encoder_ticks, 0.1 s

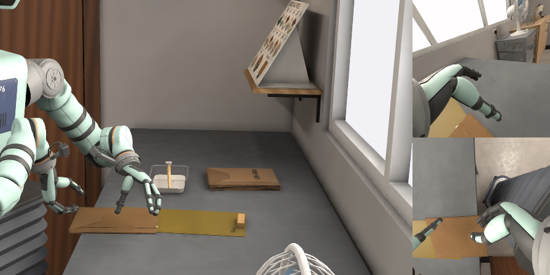R joints 60 20 -70 132 80 -114 -99, 284 84 89, 35 81 -47, -18 -43 -88, 23, tips 13 22 104, 18 58 105, 3 57 105. L joints 15 41 -24 134 45 -73 79, 423 121 76, 14 -50 -86, -98 3 -18, 81, tips 12 10 103, 18 -89 104, 4 -90 105. Torso joints 225. Base. Camera 1214 -1165 606, -42 88 -23, 90 44 3
2730,2277,1252,3555,2954,748,920,23,13,22,104,18,58,105,3,57,105,2215,2516,1780,3576,2563,1218,2943,81,12,10,103,18,-89,104,4,-90,105,225,0,0,2048

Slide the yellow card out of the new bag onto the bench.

2730,2277,1254,3548,2955,752,913,24,13,21,104,18,58,105,4,58,105,2217,2517,1781,3569,2566,1223,2939,81,12,10,104,18,-89,104,3,-90,105,225,-15,-8,2015
